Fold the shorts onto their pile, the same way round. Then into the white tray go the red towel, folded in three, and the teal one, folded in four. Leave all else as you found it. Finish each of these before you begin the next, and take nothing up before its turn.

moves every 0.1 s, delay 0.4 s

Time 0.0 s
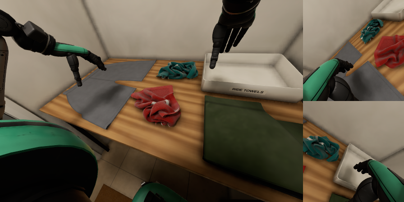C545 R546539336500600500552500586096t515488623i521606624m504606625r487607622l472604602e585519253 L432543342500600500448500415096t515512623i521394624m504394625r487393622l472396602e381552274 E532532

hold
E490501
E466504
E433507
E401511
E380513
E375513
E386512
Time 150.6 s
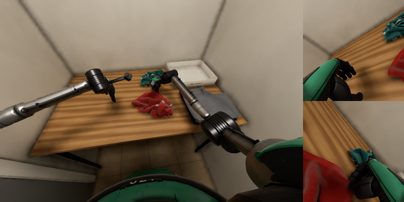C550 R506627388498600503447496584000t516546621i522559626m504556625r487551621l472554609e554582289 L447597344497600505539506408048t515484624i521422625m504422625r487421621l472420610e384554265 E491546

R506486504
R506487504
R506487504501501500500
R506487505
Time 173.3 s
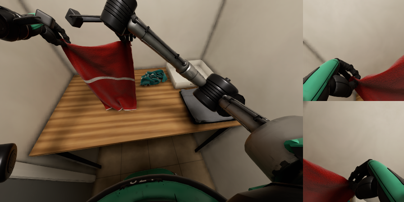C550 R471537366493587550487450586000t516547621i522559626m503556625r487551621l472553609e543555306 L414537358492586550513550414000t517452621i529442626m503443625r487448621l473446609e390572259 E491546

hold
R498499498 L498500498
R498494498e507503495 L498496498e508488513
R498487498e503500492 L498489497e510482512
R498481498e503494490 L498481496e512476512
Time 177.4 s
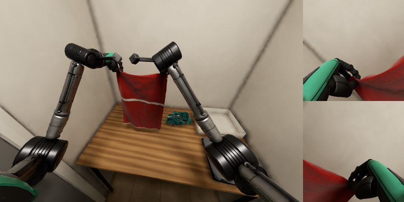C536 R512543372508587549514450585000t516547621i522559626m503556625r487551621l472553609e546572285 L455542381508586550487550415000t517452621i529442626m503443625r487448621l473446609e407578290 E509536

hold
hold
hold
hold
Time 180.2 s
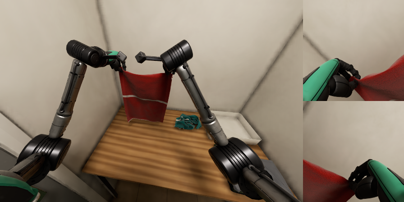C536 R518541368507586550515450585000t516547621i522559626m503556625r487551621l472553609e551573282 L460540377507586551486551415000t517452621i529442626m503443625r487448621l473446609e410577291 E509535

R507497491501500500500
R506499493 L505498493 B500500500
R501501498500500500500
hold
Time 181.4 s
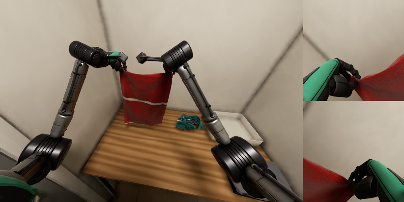C536 R519543370509587549514450586000t516547621i522559626m503556625r487551621l472553609e557572279 L462543379508586550487550415000t517452621i529442626m503443625r487448621l473446609e415577288 E509536

R513507518e512483505 L510507518
R514507517501500501500e509483505 L511507517501500501500
R513507517e502487505 L511507517
R513507518 L511507518
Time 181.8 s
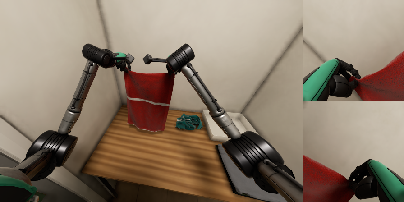C536 R524546377509587549514451586000t516547621i522559626m503556625r487551621l472553609e564568280 L466546387508587549487550414000t517452621i529442626m503443625r487448621l473446609e419576290 E509535

R512508518 L510508519
R512508518 L510508519
R512508517 L509507518
R511507515 L509507515
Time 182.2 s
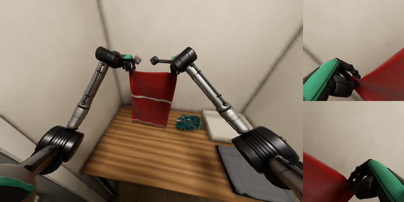C536 R529549386508587549514450585000t516547621i522559626m503556625r487551621l472553609e570563281 L470549396507586550486550415000t517452621i529442626m503443625r487448621l473446609e423574293 E509535

R510505512 L508506512
R507503508 L505504508
R505502505 L503502505
L501501501500501500500
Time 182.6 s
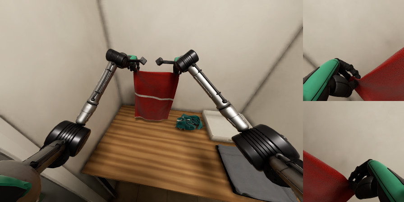C536 R535553395508587549514450585000t516547621i522559626m503556625r487551621l472553609e570562282 L475552405507587550486550415000t517452621i529442626m503443625r487448621l473446609e429571296 E509536

R501501498
hold
hold
hold
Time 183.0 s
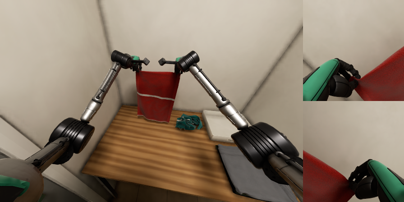C536 R538554399508587549514450585000t516547621i522559626m503556625r487551621l472553609e569561282 L478554409507586550486550415000t517452621i529442626m503443625r487448621l473446609e432570298 E509535

hold
hold
hold
hold
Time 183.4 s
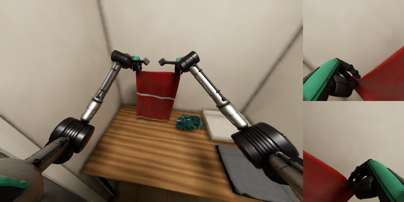C536 R538554400508587550514450585000t516547621i522559626m503556625r487551621l472553609e570561282 L478554409507587550485550415000t517452621i529442626m503443625r487448621l473446609e432569298 E509535

hold
R500500497
hold
hold
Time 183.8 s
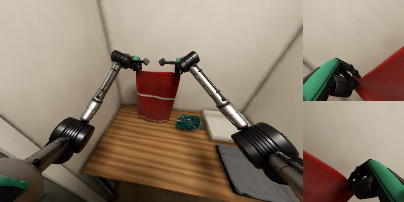C536 R538554400508587550514450585000t516547621i522559626m503556625r487551621l472553609e570561282 L478554409507586550485550415000t517452621i529442626m503443625r487448621l473446609e432569298 E509535

hold
hold
hold
hold
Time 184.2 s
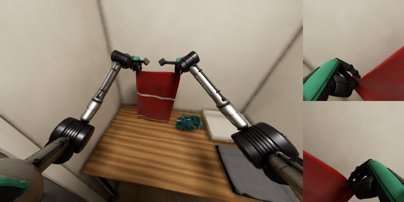C536 R538554399508587550514450585000t516547621i522559626m503556625r487551621l472553609e569561282 L478554409507586550485550415000t517452621i529442626m503443625r487448621l473446609e432569298 E509535

hold
hold
hold
hold
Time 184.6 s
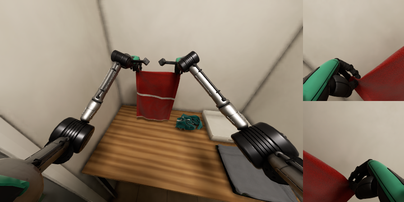C536 R538554399508587550514450585000t516547621i522559626m503556625r487551621l472553609e569561282 L478554409507586550485550415000t517452621i529442626m503443625r487448621l473446609e432569298 E509535

hold
hold
hold
hold
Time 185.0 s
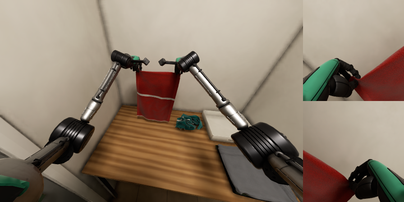C536 R538554399508587550514450585000t516547621i522559626m503556625r487551621l472553609e569561282 L478554409507586550485550415000t517452621i529442626m503443625r487448621l473446609e432569298 E509535

hold
hold
hold
hold
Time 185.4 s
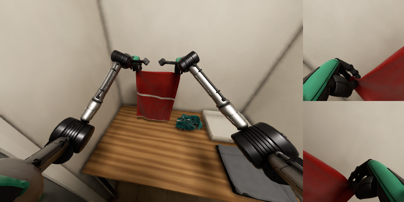C536 R538554399508587550514450585000t516547621i522559626m503556625r487551621l472553609e569561282 L478554409507586550485550415000t517452621i529442626m503443625r487448621l473446609e432569298 E509535

hold
hold
hold
hold
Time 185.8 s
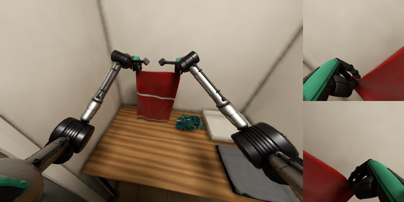C536 R538554399508587550514450585000t516547621i522559626m503556625r487551621l472553609e569561282 L478554409507586550485550415000t517452621i529442626m503443625r487448621l473446609e432569298 E509535

hold
hold
hold
hold
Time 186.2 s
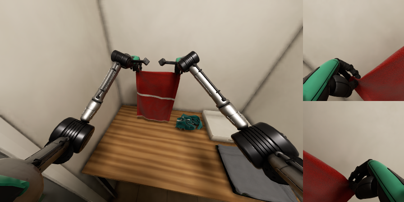C536 R538554399508587550514450585000t516547621i522559626m503556625r487551621l472553609e569561282 L478554409507586550485550415000t517452621i529442626m503443625r487448621l473446609e432569298 E509535

hold
hold
hold
hold
hold
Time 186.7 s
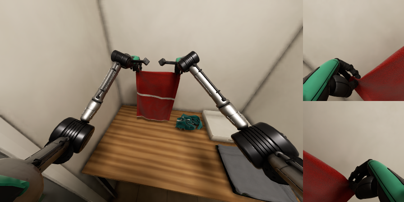C536 R538554399508587550514450585000t516547621i522559626m503556625r487551621l472553609e569561282 L478554409507586550485550415000t517452621i529442626m503443625r487448621l473446609e432569298 E509535

hold
Le518493506
Le527497505
Le531498504
L501502497e526495504
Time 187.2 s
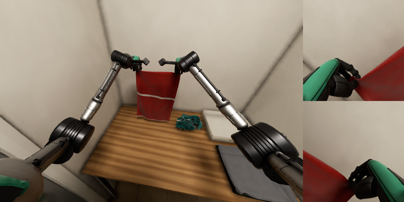C536 R538554399508587550514450585000t516547621i522559626m503556625r487551621l472553609e569561282 L478554409507586550485550415000t517452621i529442626m503443625r487448621l473446609e432569298 E509535

hold
hold
hold
hold
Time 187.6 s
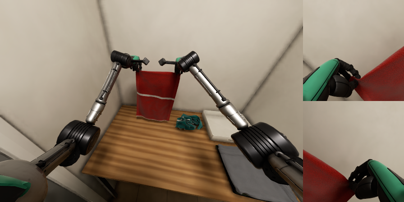C536 R538554399508587550514450585000t516547621i522559626m503556625r487551621l472553609e570561282 L478554409507586550486550415000t517452621i529442626m503443625r487448621l473446609e438572297 E509535

hold
hold
hold
hold
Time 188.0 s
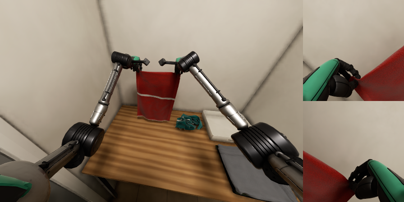C536 R538554399508587550514450585000t516547621i522559626m503556625r487551621l472553609e569561282 L478554409507586550486550415000t517452621i529442626m503443625r487448621l473446609e441573296 E509535

hold
hold
hold
hold
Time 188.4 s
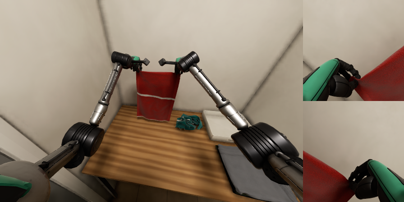C536 R538554399508587550514450585000t516547621i522559626m503556625r487551621l472553609e569561282 L478554409507586550486550415000t517452621i529442626m503443625r487448621l473446609e440573296 E509535

hold
R500504496 L498504497
R499509496500499500500 L498509496e500492505
R498514495 L497514495e494494504
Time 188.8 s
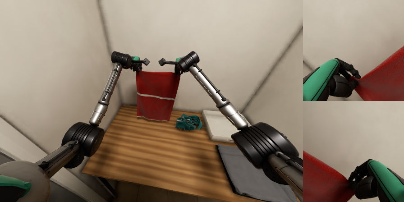C536 R538554399508587550514450585000t516547621i522559626m503556625r487551621l472553609e570561282 L478554409507586550486550415000t517452621i529442626m503443625r487448621l473446609e441573296 E509535

R497518493 L496518494500499499500e496497502
R496522491 L496523492
R497522489 L498524489
R498522487 L498523487
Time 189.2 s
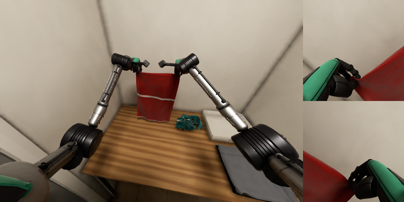C536 R538557399507587550514450585000t516547621i522559626m503556625r487551621l472553609e570562282 L478556409507586550486550415000t517452621i529442626m503443625r487448621l473446609e439574296 E509535

R498520485 L497520485
R498519482 L497519482
R497518480e501505497 L497518480
R497517478 L496517478
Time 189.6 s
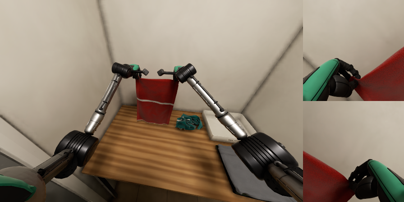C536 R536566396507587550514450585000t516547621i522559626m503556625r487551621l472553609e571567279 L477566406508586550487550415000t517452621i529442626m503443625r487448621l473446609e435579292 E509536

R497516476 L495516477
R497516475 L496515475
R496515474 L496515474
R497515474 L496516474
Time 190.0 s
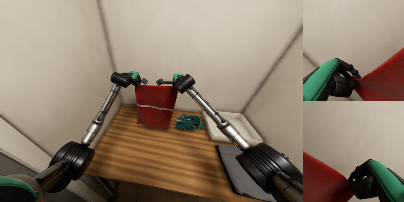C536 R535574389507586550514450585000t516547621i522559626m503556625r487551621l472553609e574574274 L476574399508586550487551415000t517452621i529442626m503443625r487448621l473446609e432586285 E509535

R496516475 L496516475
R497517476 L496517476
R497517476 L496517477
R497517477 L496518477499500500500
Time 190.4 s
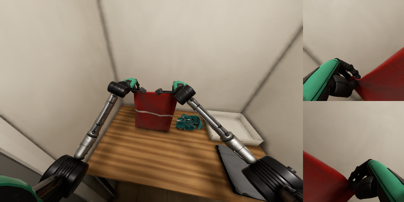C536 R533580379507586550514450585000t516547621i522559626m503556625r487551621l472553609e577580268 L474580389508586550487551415000t517452621i529442626m503443625r487448621l473446609e428593277 E509535

R497518478499500500500 L496518478
R497518479498500500500e500503496 L496518479499500500500
R497518479e500502497 L496519479498500501500
R497518480498500500500e499503497 L496519479497500501500
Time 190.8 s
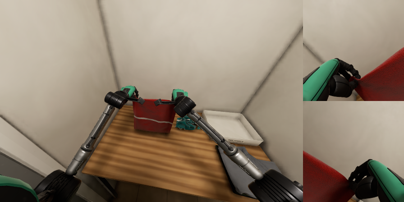C536 R532587369507586550513450585000t516547621i522559626m503556625r487551621l472553609e580585261 L472587379508586550487550415000t517452621i529442626m503443625r487448621l473446609e425598267 E509535

R497519479497500500500e498503497 L497519479497500501500
R498519479497500500500 L497519480497500500500
R498519480496500500500 L497519480497500500500
R497519480496500500500 L496520479496500501500
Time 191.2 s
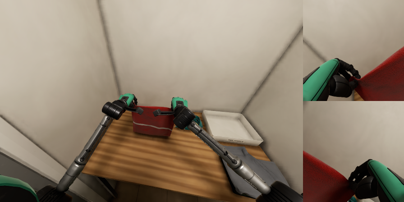C536 R530595361507587548514451586000t516547621i522559626m503556625r487551621l472553609e582589255 L471595370507588548487548414000t517452621i529442626m503443625r487448621l473446609e422601258 E509535

R497519480496500500500 L496520480496500501500
R497520480495500501500 L496519480495500501500
R497520481495500501500 L497519480495500501500
R497518482496500500500 L497518482496500501500
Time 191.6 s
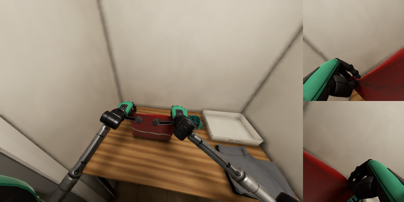C536 R529603353506590544514456589000t516547621i522559626m503556625r487551621l472553609e584592249 L470603362507590544486544411000t517452621i529442626m503443625r487448621l473446609e419603249 E509535

R498515484496500500500 L497516485496500500500
R499512488 L498512488497500500500e500499510
R499509492498500500500 L498509491498500500500
R499505495
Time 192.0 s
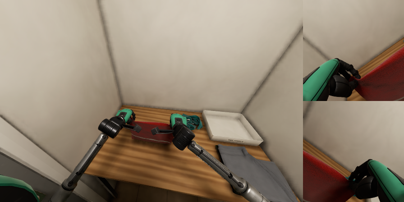C536 R528611345505593537514462591000t516547621i522559626m503556625r487551621l472553609e584594244 L468611354506593537486538409000t517452621i529442626m503443625r487448621l473446609e417603242 E509535

L499502497
hold
hold
hold
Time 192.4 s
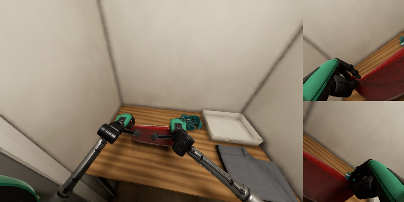C536 R527615341505594534515466593000t516547621i522559626m503556625r487551621l472553609e585595241 L468615350506594534486534407000t517452621i529442626m503443625r487448621l473446609e415603238 E509535

hold
R502501497 L500502497
hold
hold
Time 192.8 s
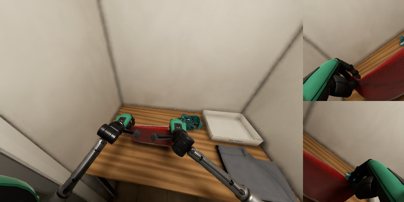C536 R527616341505594534514466593000t516547621i522559626m503556625r487551621l472553609e584595241 L468615350506594534486534407000t517452621i529442626m503443625r487448621l473446609e415603238 E509535

hold
hold
hold
hold
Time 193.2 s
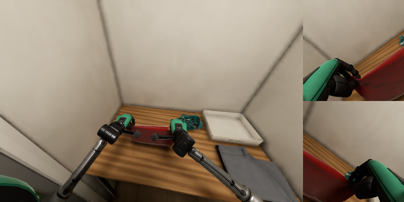C536 R528616340505594534514466593000t516547621i522559626m503556625r487551621l472553609e585595241 L468616350506594534486534407000t517452621i529442626m503443625r487448621l473446609e415603238 E509535

hold
hold
hold
hold
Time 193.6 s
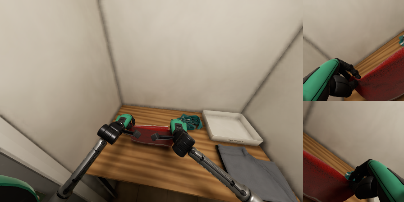C536 R528616340505594534514466593000t516547621i522559626m503556625r487551621l472553609e585595241 L468616350506594534486534407000t517452621i529442626m503443625r487448621l473446609e415603238 E509535

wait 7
R500503496499500500500 L499504496499500501500
R499506493 L499507492498500501500
R499510489498500500500 L498510488497500500500
R498513485497500500500 L497513485497500500500
R497515483496500500500e498499504 L496516483496501501500
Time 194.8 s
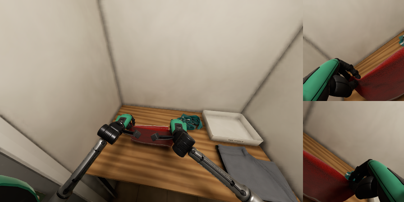C536 R528616340505594534514466593000t516547621i522559626m503556625r487551621l472553609e585595241 L468616350506594534486534407000t517452621i529442626m503443625r487448621l473446609e415603238 E509535

R497517481495500500500 L496518481496501501500
R498518481495501500500 L497518481495500501500
R498520481495501500500 L497519481495500501500
R497519481495500501500 L497519481495500501500
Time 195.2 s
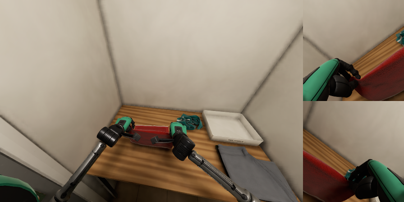C536 R527619337504595531515469594000t516547621i522559626m503556625r487551621l472553609e585596238 L467619346505595530486531406000t517452621i529442626m503443625r487448621l473446609e414603235 E509536

R497518481495500501500 L496519480495500501500
R497519480495500500500 L496519480495500501500
R497519481495500500500 L496519480495500500500
R497519481495500500500 L497519481495500500500
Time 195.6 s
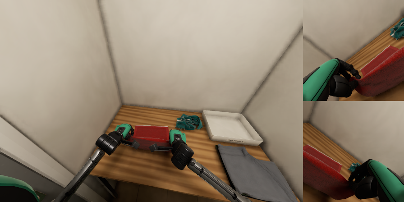C536 R526627329504597524516476596000t516547621i522559626m503556625r487551621l472553609e585597235 L466627339504597524485524404000t517452621i529442626m503443625r487448621l473446609e413602229 E509535

R497518481495500500500 L497519481495500501500
R498517482496500501500 L497517482496500501500
R498514485497500501500e499500505 L497515484497500501500
R498511488497500500500 L497512488497500501500
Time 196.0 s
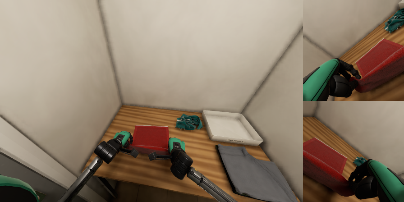C536 R524634321503599517516483597000t516547621i522559626m503556625r487551621l472553609e585598230 L465634331503599516484517403000t517452621i529442626m503443625r487448621l473446609e411601224 E509535

R499508492 L498509491
R500505495 L499505495499500500500
L499502497
R500501498
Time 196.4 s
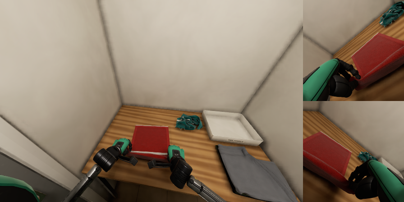C536 R523641314501599511516489598000t516547621i522559626m503556625r487551621l472553609e586599227 L464641324502599511484511402000t517452621i529442626m503443625r487448621l473446609e410599219 E509536

hold
hold
hold
hold
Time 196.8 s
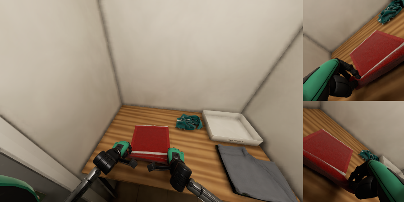C536 R523643312501600509516491598000t516547621i522559626m503556625r487551621l472553609e586599226 L463643322501600509484509402000t517452621i529442626m503443625r487448621l473446609e410599218 E509535

hold
E500510
E500531
E500554
E500564
E500551
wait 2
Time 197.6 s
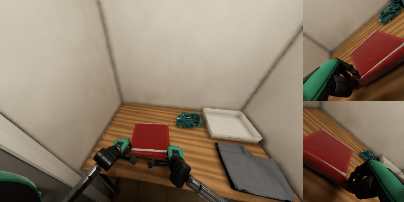C539 R523642313502600509516491598000t516547621i522559626m503556625r487551621l472553609e586598227 L463642323501600509484509402000t517452621i529442626m503443625r487448621l473446609e410598219 E509538

hold
hold
hold
hold
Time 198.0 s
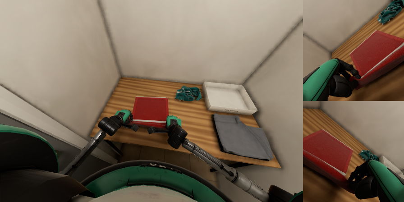C552 R523638316501600509516491598000t516547621i522559626m503556625r487551621l472553609e586594230 L463638326501600509485509402000t517452621i529442626m503443625r487448621l473446609e410594222 E509551

R501503500499499500500 L500503498
R501505502499498500500 L500505498500498500500
R501506504500496500500 L500506498500497500500
R501508506500495500500 L500508498500496500500
R502510508500495500500 L500510499500495500500
R502510510500495500500 L500511500500495500500
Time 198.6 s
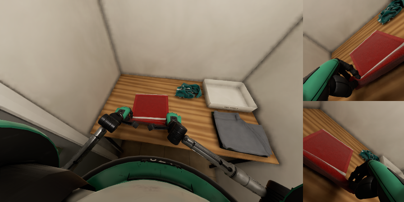C552 R523638317501600509515491598000t516547621i522559626m503556625r487551621l472553609e586594231 L463638326501600509485509402000t517452621i529442626m503443625r487448621l473446609e410594222 E509552

R501510510 L500510501500497500500
R501510511 L500510502
R501510511501499500500 L499510504501499500500
R501509511 L499510506
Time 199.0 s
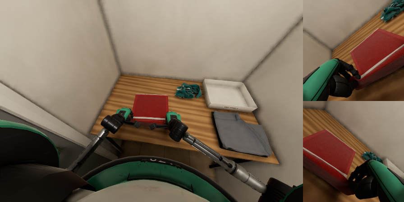C552 R523641320501600508509492599000t516547621i522559626m503556625r487551621l472553609e587593232 L463641326501600508490508401000t517452621i529442626m503443625r487448621l473446609e414595221 E509552

R501509511502500499500 L500509509501500500500
R501509512 L501508512502500500500
R501509512502500500500 L500509513502500500500
R500508511502500500500 L500509514502500500500
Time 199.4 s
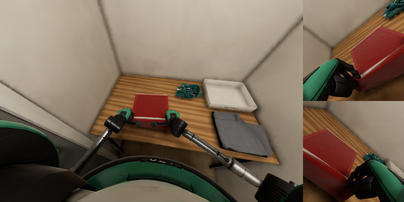C552 R524645325500600508506492599000t516547621i522559626m503556625r487551621l472553609e586593235 L464645328500600509494509401000t517452621i529442626m503443625r487448621l473446609e416596222 E509552

R500508511502500500500 L500509514502500500500
R501509511502500500500 L500509513502500500500
R501510510502500500500 L500509512502500500500
R501511510502500499500 L500510510502500500500
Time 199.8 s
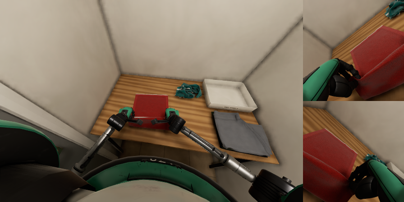C552 R524649331501599510506490599000t516547621i522559626m503556625r487551621l472553609e583593237 L464649334500599511494511401000t517452621i529442626m503443625r487448621l473446609e418598226 E509552

R501511510502500499500 L500511510
R501511509502500500500e490498519 L500512509502500500500
R501511509502500500500 L500511509
R501512509 L500512508502500499500
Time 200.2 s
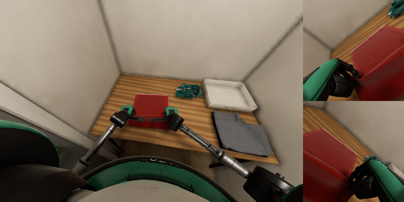C552 R524652337501599513506487599000t516547621i522559626m503556625r487551621l472553609e581594240 L464652340500599513494513401000t517452621i529442626m503443625r487448621l473446609e421599230 E509552

R500512508501500500500 L500512508
R501512507 L500513508501500500500
R501513507 L500513508
R500513507 L500513506
